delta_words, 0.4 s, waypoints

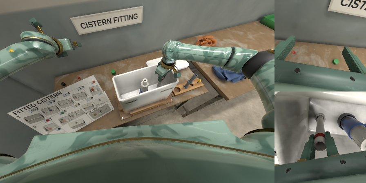R 155 479 349, 0 100 1, -76 1 -65, 22. L -377 324 451, -20 57 80, 97 0 24, 110. Base. Camera 693, 0 88 47, 100 0 0

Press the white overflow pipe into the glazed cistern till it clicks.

R down 10 tipaway 0 close 22 L up 1 cw 1 B500500500
